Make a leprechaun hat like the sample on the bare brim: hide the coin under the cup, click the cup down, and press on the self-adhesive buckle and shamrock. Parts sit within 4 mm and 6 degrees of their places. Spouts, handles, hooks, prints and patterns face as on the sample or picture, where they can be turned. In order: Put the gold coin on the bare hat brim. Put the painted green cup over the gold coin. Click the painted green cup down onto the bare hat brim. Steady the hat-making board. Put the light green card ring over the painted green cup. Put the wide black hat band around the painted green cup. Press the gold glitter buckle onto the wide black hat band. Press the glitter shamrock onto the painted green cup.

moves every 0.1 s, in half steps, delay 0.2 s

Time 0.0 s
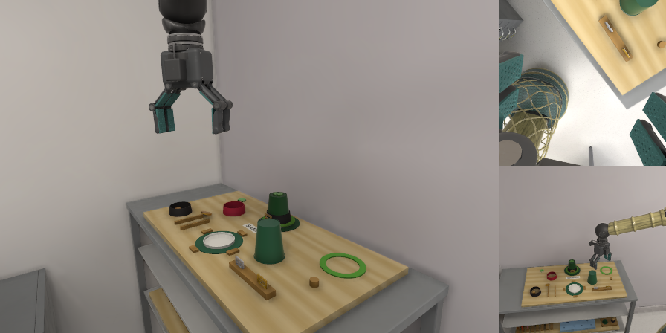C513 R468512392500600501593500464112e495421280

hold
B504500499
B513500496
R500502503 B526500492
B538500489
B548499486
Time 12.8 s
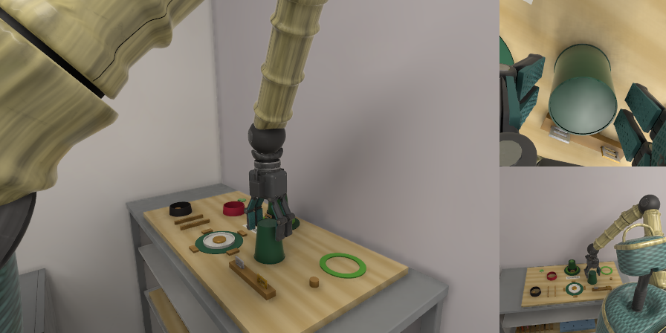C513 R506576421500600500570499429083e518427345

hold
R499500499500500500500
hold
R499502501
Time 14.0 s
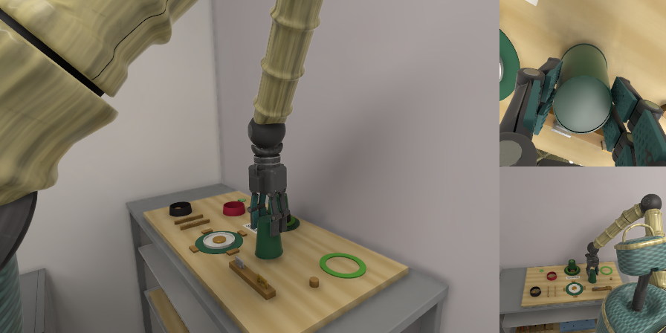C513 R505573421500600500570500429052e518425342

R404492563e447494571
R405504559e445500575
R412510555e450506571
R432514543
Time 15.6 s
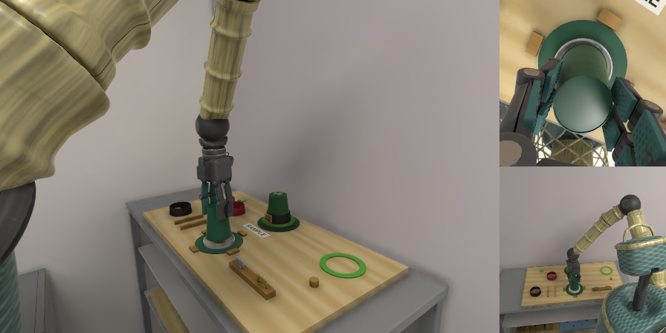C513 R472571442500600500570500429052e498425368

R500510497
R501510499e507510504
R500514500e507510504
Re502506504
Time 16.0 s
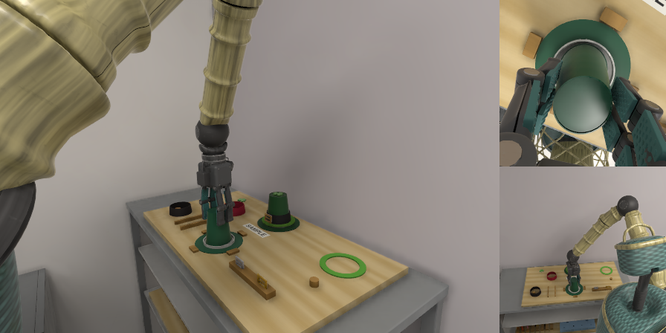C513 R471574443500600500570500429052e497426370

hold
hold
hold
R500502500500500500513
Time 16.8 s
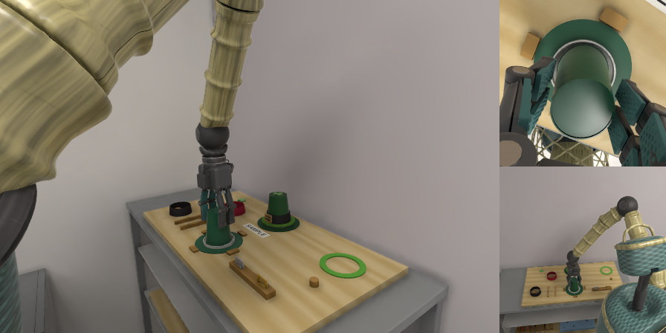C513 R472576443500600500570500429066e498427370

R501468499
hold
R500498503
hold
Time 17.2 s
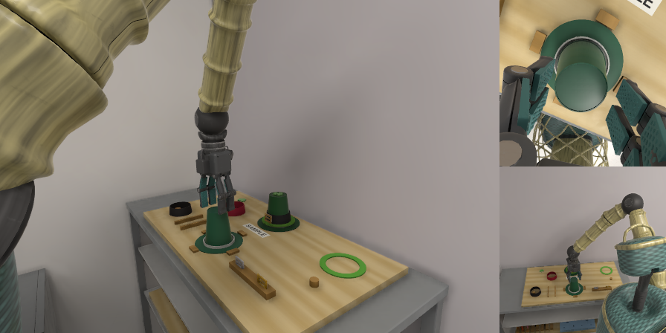C513 R472566442500600500570500429066e498422364

R499498499500500500463
hold
hold
hold
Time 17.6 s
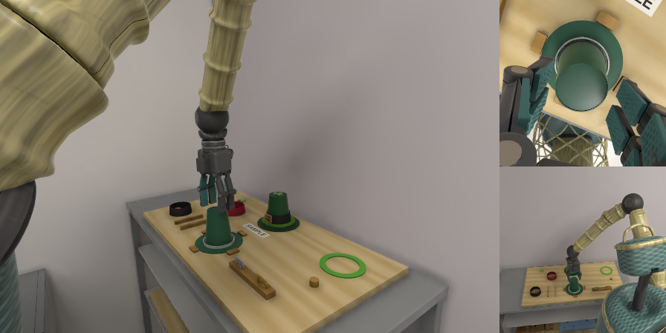C513 R472565442500600500570500429065e498422364

hold
hold
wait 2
R500506500
R500512500
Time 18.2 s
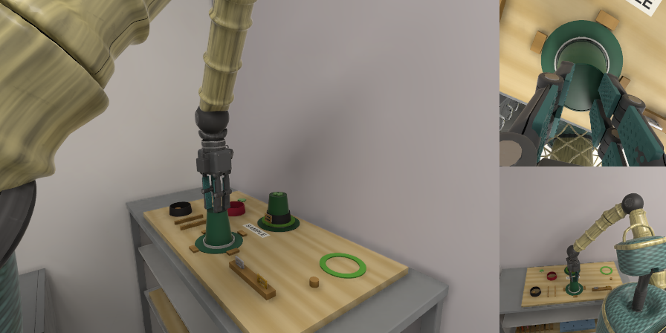C513 R472566442500600500570500429029e498422364

R500514500
R497514500e506510508
R499518499e506512511
R500522500
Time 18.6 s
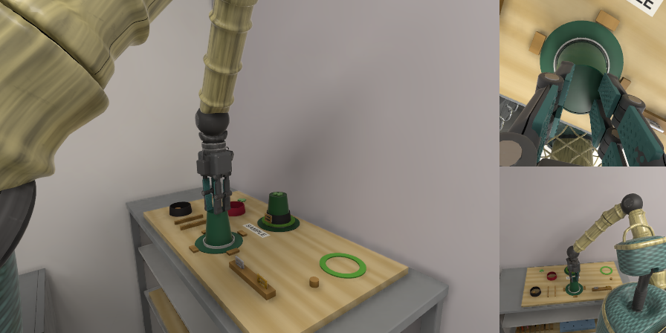C513 R472567442500600500570500429029e498422364

hold
hold
R500498500
R506476497
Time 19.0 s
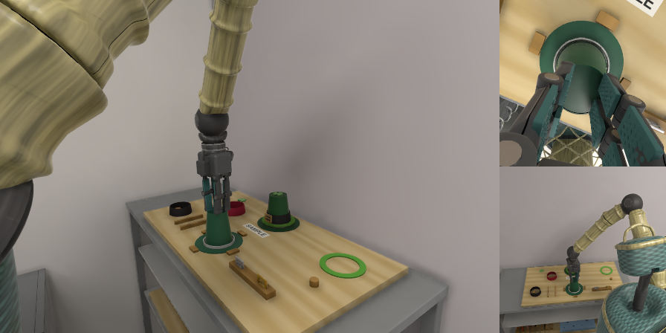C513 R472567442500600500570500429029e498423365

R535464481
R570466461500500500540e549492431
R596480451500500500540e564502423
R609492446499500501540e563506422
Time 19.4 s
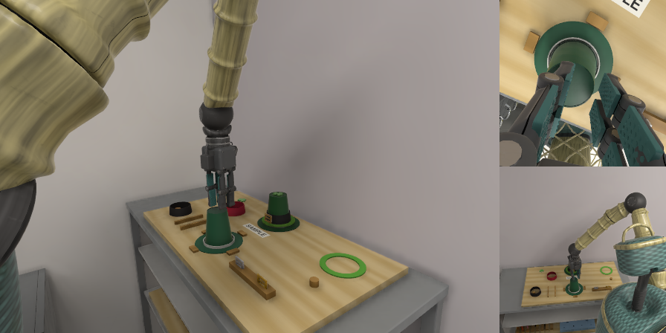C513 R475563441500600500570500429029e500421360

R608494448500500500540e559506423
R605496445499500499540e556510423
R605498445499500499530e552512425
R606504446e548516427
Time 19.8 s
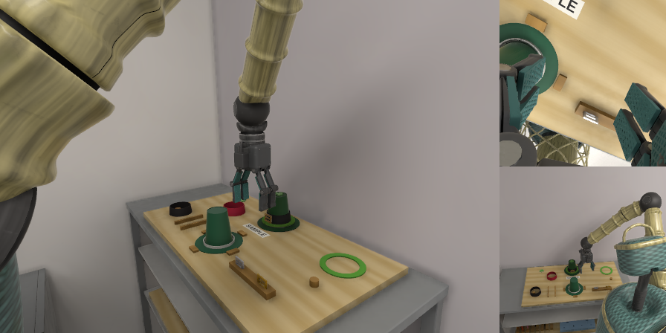C513 R497561430499600500570501429082e514422343

R608512448e546522434
R602524448e544526442
R592540452e541532459
R584554458e537536472
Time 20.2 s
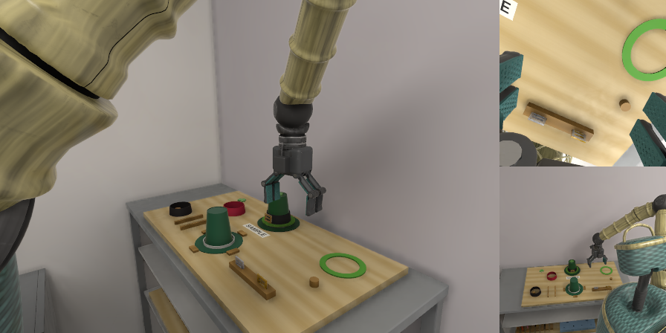C513 R522562416499600500570501429112e525426327

R573564464500500497500e534538488
R561568470e531538496
R545556476
R531540485
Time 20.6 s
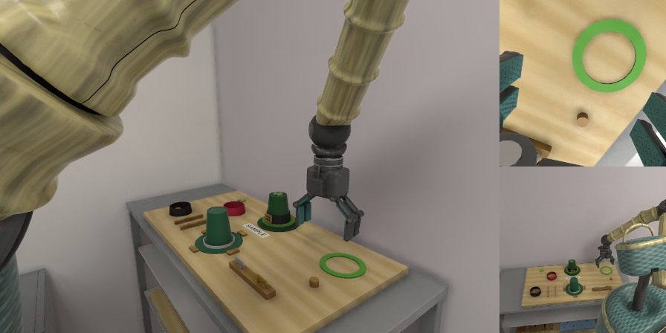C513 R539574407499600500571500429112e534435319

R515520493
hold
R497498500
hold
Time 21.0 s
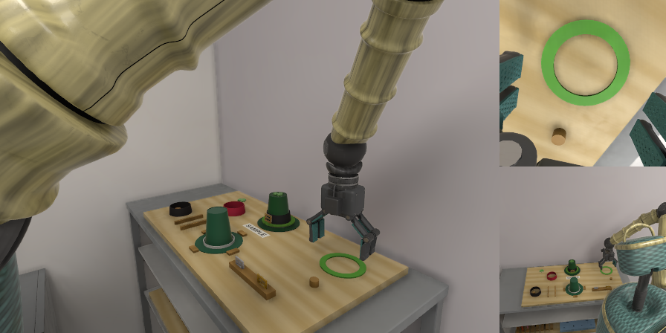C513 R545582404500600500571500429112e538440320

hold
hold
R503518506
R509538511
R512554514e515534531
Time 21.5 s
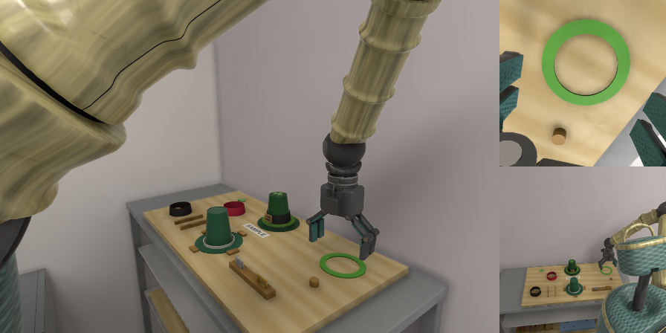C513 R545582404500600500571500429112e538440320

R512554511
R506542506
R501526501
R499512501
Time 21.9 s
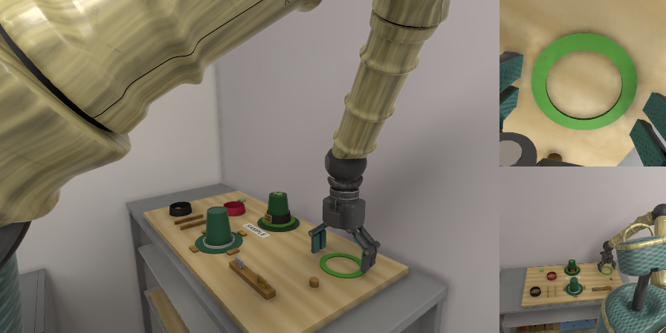C513 R548592407500600499571500429112e540446326

hold
hold
R499498499500500500492
hold
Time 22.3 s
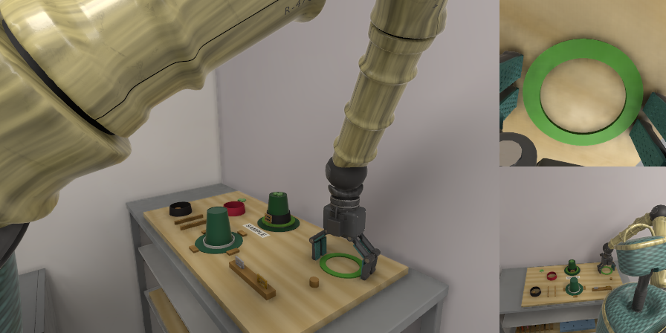C513 R548595407500600500571500429112e541448329

R499498499
hold
hold
R500502500500500500497
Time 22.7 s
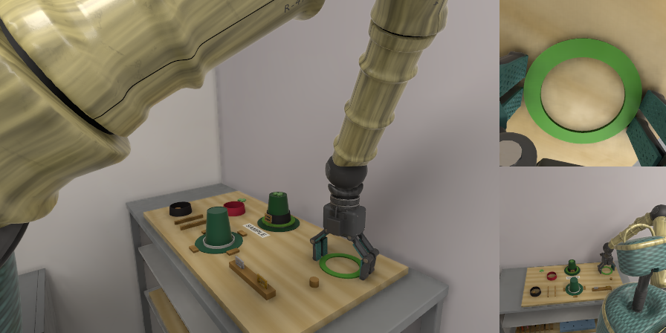C513 R548595407500600500571500429106e541447328

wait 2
R499478501
R494450503e494478475
R475424512e484464474
R454414520e473454485
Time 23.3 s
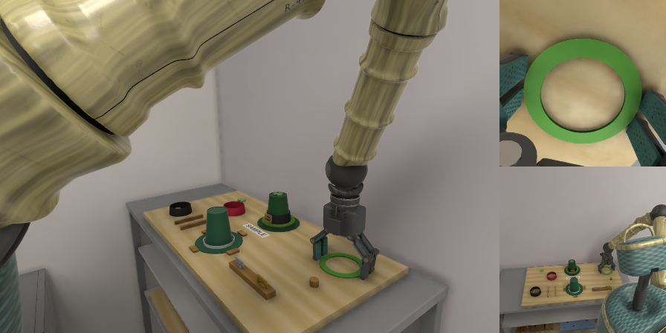C513 R548593407500600500571500429106e540446327

R433414533e463448501
R418420540e457448514
R408434542e454454528
R402446545499500501500e454460537
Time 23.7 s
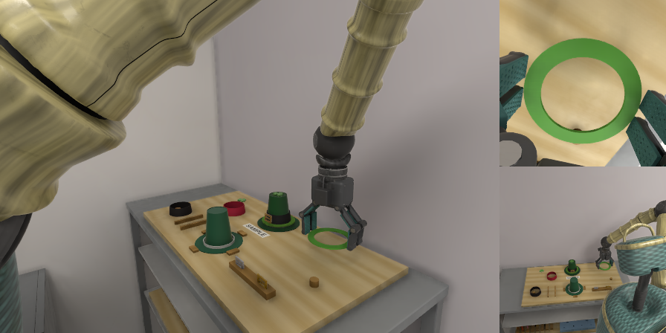C513 R541579410500600501570500429106e535436324

R394460548e453466549
R391478551e452474559
R388492551e450480568
R390500550e448486572
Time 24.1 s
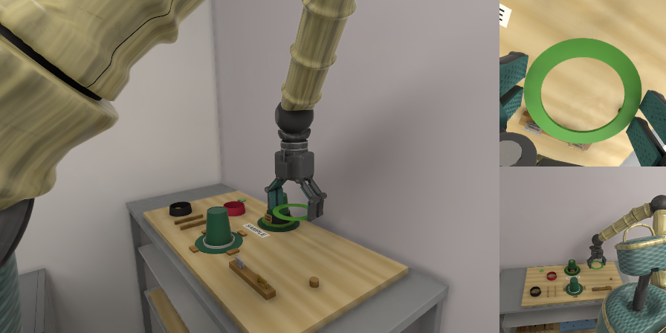C513 R521565419500600500570500429106e524427332

R388502551e445488575
R391506551e444494574
R397510548e447498571
R406512544e451502564
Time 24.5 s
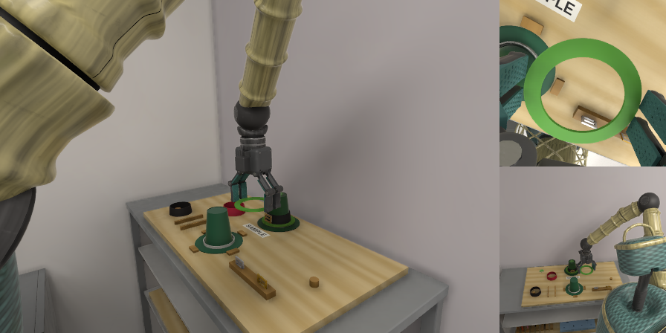C513 R498563430500600500570500429106e512423347

R427512533e460504551
R450510521e473504535
R475504512
hold
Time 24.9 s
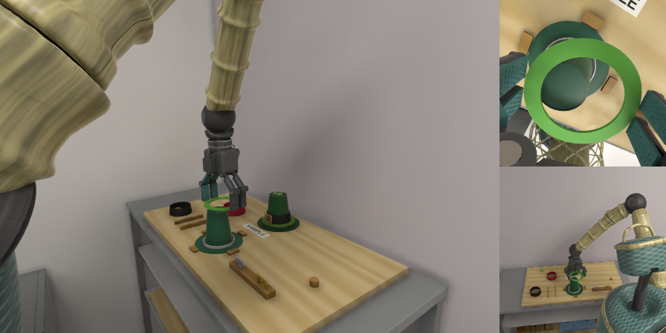C513 R475566441501600500570499429106e501422362

hold
hold
R499524501
R499552501
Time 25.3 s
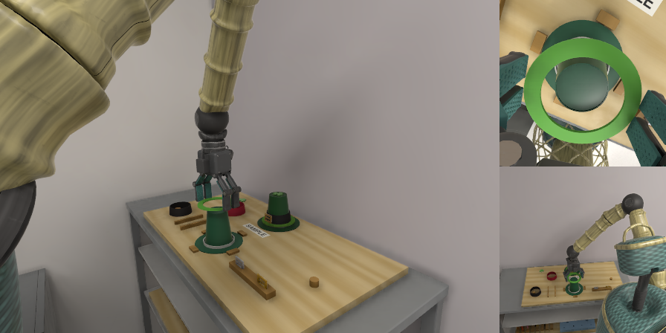C513 R472566442500600500570500429106e499423364

R499572501e496534545
R499578501e494538550
R500576500e491538550
R500568500e490534543
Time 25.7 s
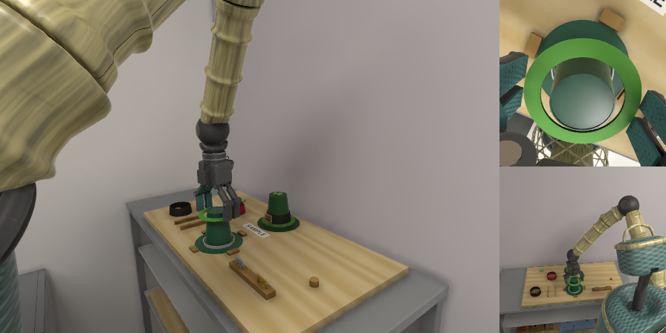C513 R472576443500600500571500429106e498427370

R499548499e492526531
R499530499
R499514499
hold
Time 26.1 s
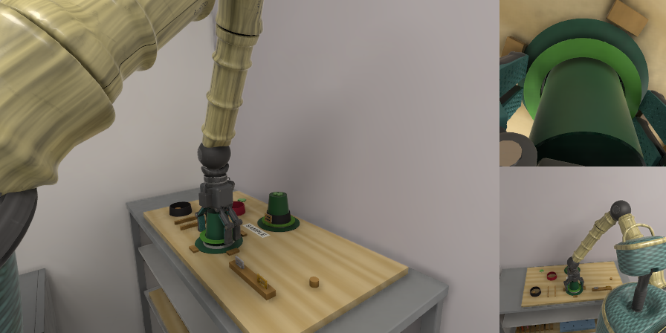C513 R472590443500600500570500429106e497434379

hold
R500498500
hold
R500500500500500500506
hold
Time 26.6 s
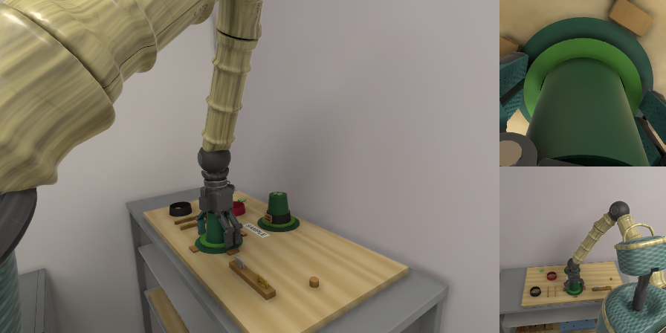C513 R472592443500600500571500429106e496435380

hold
hold
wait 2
R500474500
R500448500
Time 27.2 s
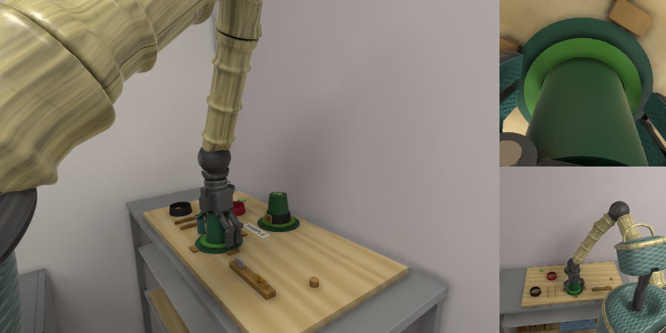C513 R472592443500600500571500429112e496435380

R500422500e511462450
R497410503e511460445
R484410520e500466459
R467420543e487478485
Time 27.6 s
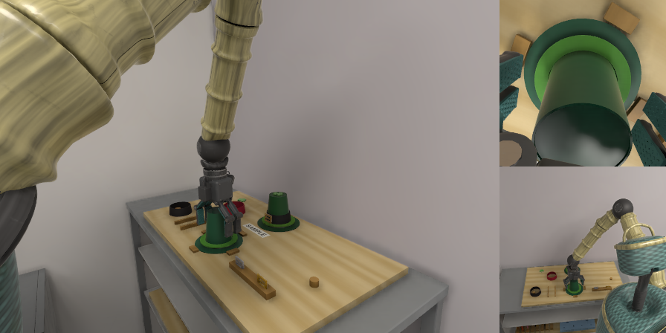C513 R472584443500600500571500429112e497430374

R445446569e471498522
R432474587497500500486e458516554
R423492595e450528571
R422498600500500500500e448534572
